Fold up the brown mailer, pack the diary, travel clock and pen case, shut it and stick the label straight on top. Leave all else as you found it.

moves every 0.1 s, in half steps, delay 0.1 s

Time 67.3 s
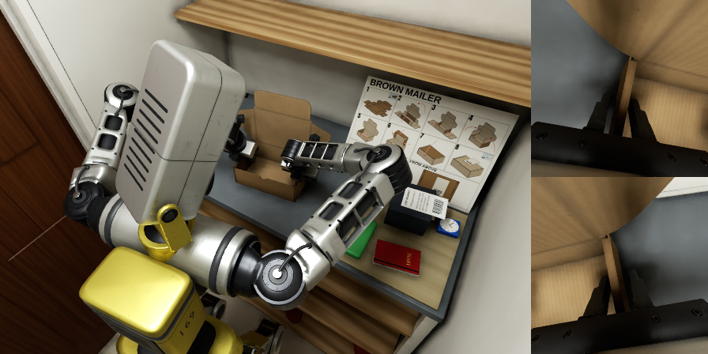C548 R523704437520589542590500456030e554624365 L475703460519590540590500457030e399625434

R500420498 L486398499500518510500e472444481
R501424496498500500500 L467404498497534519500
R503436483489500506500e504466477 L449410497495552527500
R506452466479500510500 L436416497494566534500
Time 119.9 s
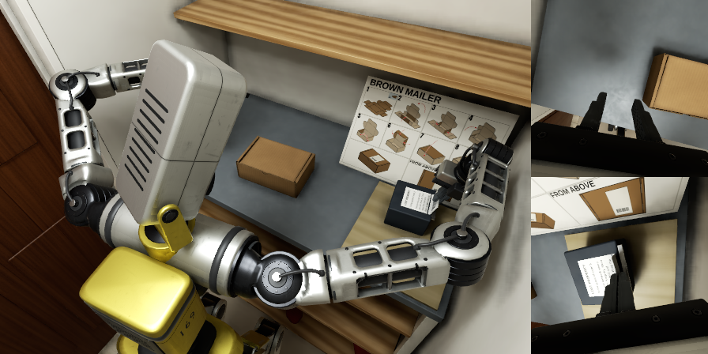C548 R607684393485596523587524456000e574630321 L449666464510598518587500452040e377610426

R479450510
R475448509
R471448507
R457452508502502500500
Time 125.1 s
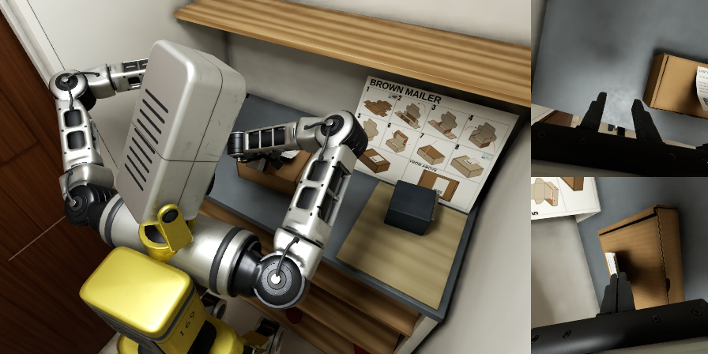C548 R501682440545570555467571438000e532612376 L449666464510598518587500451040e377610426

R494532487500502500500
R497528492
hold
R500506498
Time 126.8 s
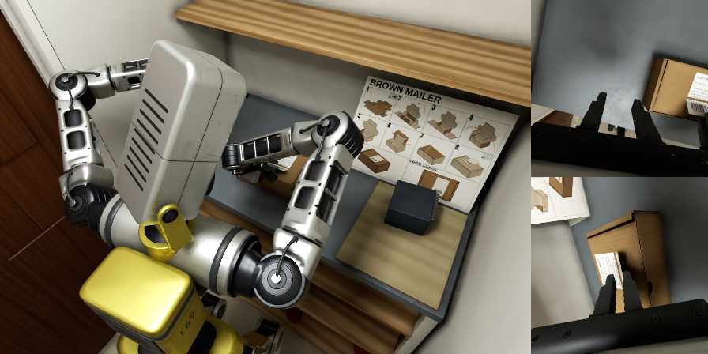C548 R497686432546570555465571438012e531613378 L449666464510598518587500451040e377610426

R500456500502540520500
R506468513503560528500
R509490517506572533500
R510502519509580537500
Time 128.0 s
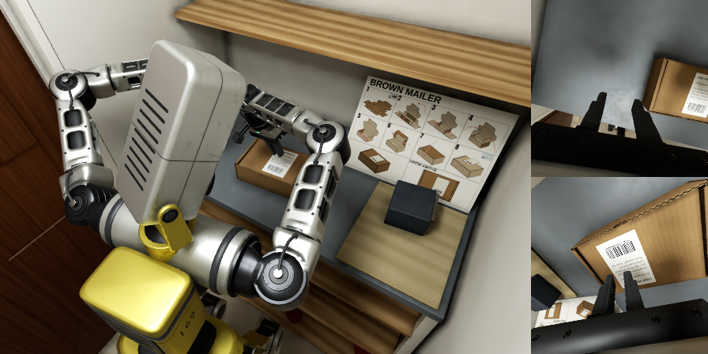C548 R501682440531595500436521574015e528623383 L449666464510598518587500451040e377610426

R509520517517594523500
R509522515518596521500
R507524515518596521500
R506524513516596521500e530514488
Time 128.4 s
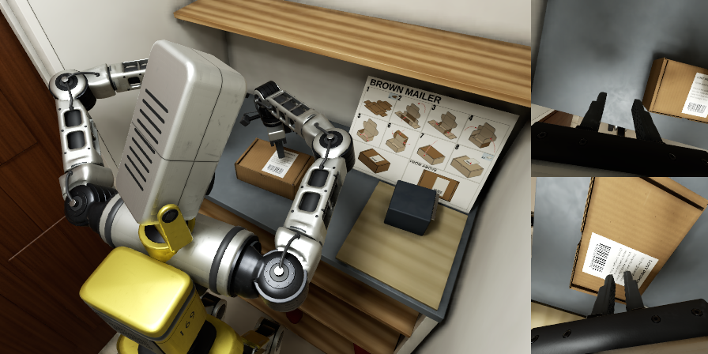C548 R503686443513599497498503600015e531628382 L449666464510598518587500451040e377610426

R506526513516590519500e530508486
R503526508510558510500e521510490
R500526502
R500524500
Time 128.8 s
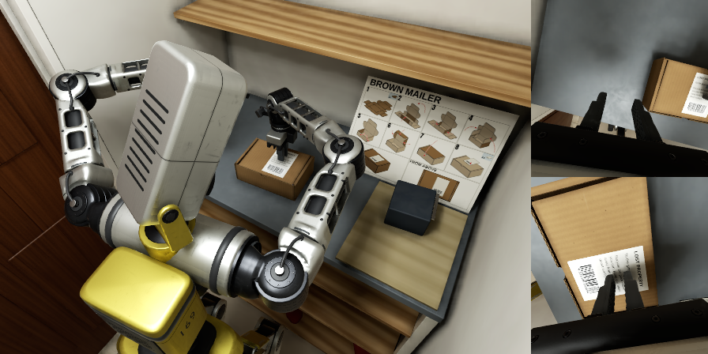C548 R504691446501600502549497587015e536631380 L449666464510598518587500451040e377610426

R500520500
R500500500
R500486500498500500540
R500482500500500500540
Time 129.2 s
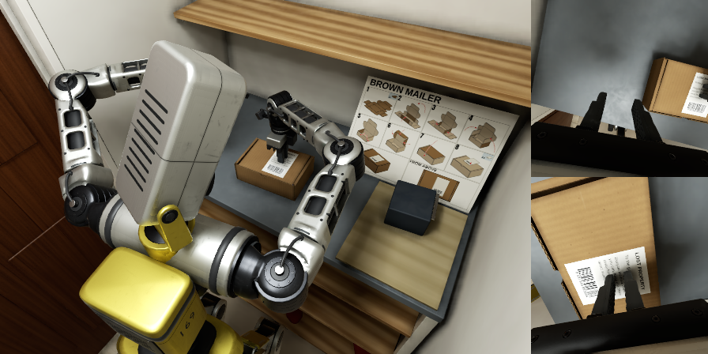C548 R504693445501600502548497587018e537632380 L449666464510598518587500452040e377610426

R500488500500498500540
R500498500500498500523
R500502500
hold
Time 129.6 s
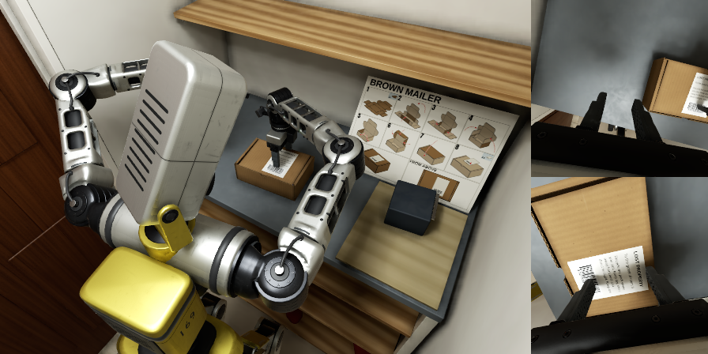C548 R504691446501600502548497588078e536631380 L449666464510598518587500451040e377610426

hold
R500508500
R500516500
R500520500
R500520500
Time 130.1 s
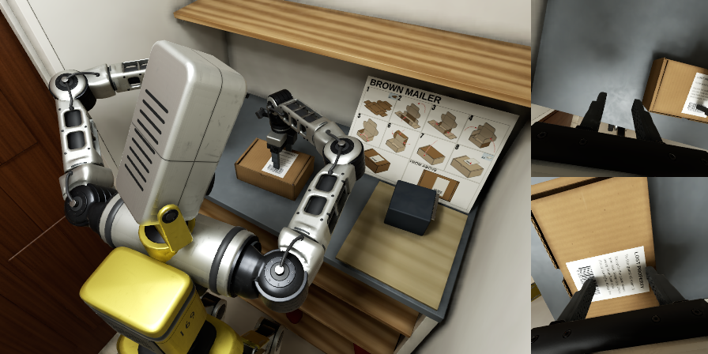C548 R504693445501600502548497588078e537632380 L449666464510598518587500451040e377610426

R500518500
R500516500
R500502500
R502482498
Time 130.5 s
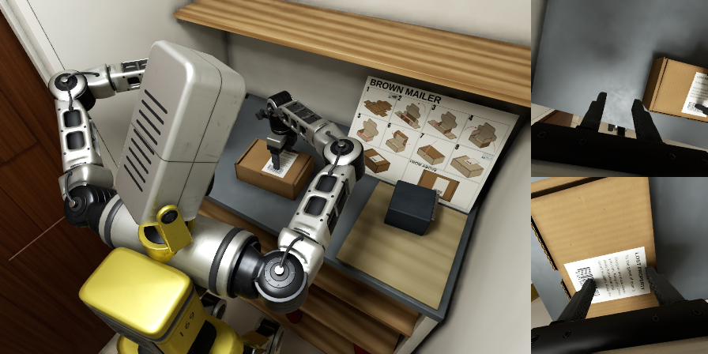C548 R504693445501600503548497588078e537632380 L449665464510598518587500451040e377610426

R506444491502500500500
R516412479506502499500
R531412456509500496500
R545428437511500494500
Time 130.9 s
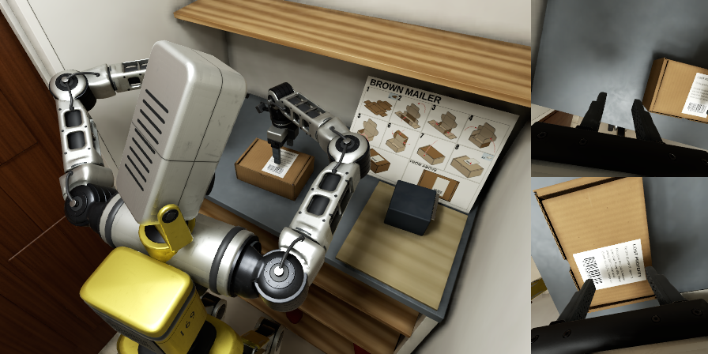C548 R506683443502600505548495587078e540627377 L449666464510598518587500452040e377610426

R552436429513500492500
R549442432513500492500
R531464456
R511488484502500500500
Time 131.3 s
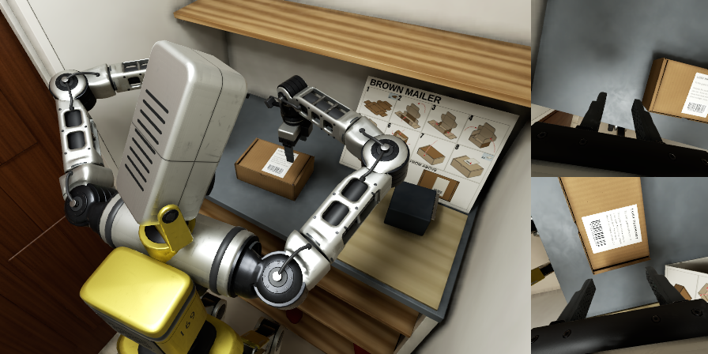C548 R516668429508599514547484587078e553618363 L449666464510598518587500451040e377610426

hold
hold
hold
hold
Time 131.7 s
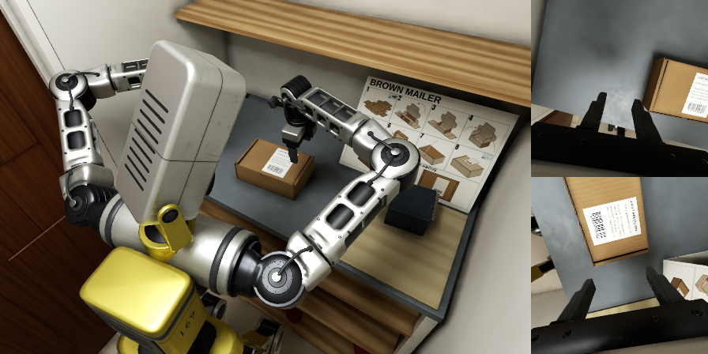C548 R517667427508598515547483586078e555617360 L449666464510598518587500452040e377610426

hold
hold
hold
hold
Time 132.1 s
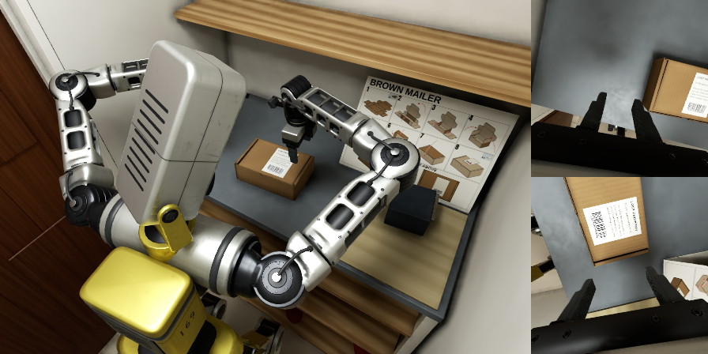C548 R517667427508599515547483586078e555617360 L449666464510598518587500451040e377610426

hold
hold
hold
hold
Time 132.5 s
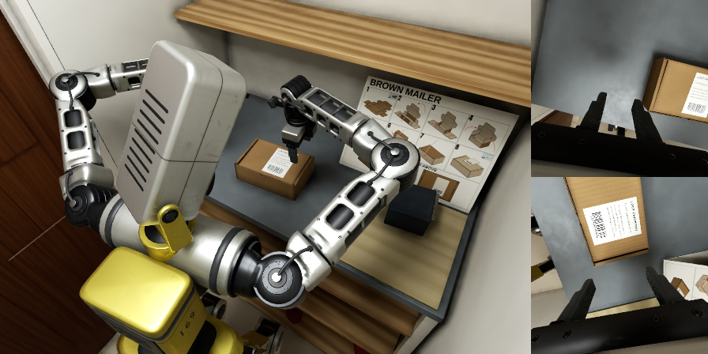C548 R517667427508599515547483586078e555617360 L449666464510598518587500451040e377610426

done
